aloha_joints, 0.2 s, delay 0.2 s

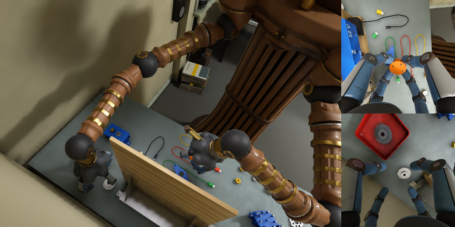R joints 12 82 -81 45 78 -90 -81, 901 -110 93, 0 0 -100, -39 92 0, 86, tips 0 -53 179, 53 0 179, 0 53 179, -53 0 179. L joints 47 70 -71 124 88 -96 133, 565 90 210, 1 -35 -94, -50 -82 30, 35, tips 0 26 178, 27 -1 179, 1 -28 179, -27 -2 179. Torso joints 283. Base. Camera 883 231 965, -41 -39 -83, -77 63 9
[0.828, 1.228, -1.247, 2.163, 1.539, -1.680, 2.328, 0.18, 0.000, 0.026, 0.178, 0.027, -0.001, 0.179, 0.001, -0.028, 0.179, -0.027, -0.002, 0.179, 0.212, 1.430, -1.410, 0.780, 1.355, -1.578, -1.416, 0.44, 0.000, -0.053, 0.179, 0.053, 0.000, 0.179, 0.000, 0.053, 0.179, -0.053, 0.000, 0.179, 0.283, 0.000, 0.000, 0.000]

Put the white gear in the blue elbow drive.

[0.828, 1.227, -1.246, 2.163, 1.539, -1.680, 2.328, 0.10, 0.000, 0.011, 0.171, -0.002, -0.002, 0.162, 0.000, -0.005, 0.167, 0.003, -0.002, 0.161, 0.184, 1.428, -1.404, 0.752, 1.355, -1.573, -1.466, 0.44, 0.000, -0.052, 0.179, 0.052, 0.000, 0.179, 0.000, 0.053, 0.179, -0.053, 0.000, 0.179, 0.283, 0.000, 0.000, 0.000]
